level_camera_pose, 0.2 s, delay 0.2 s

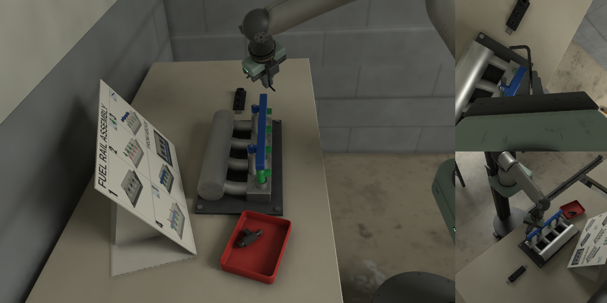R 71 550 978, 11 90 41, 83 -31 46, 5. Camera 729, -5 63 77, 100 8 0
R518638494511590541583469546005

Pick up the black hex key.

R517633469517580558548442565000
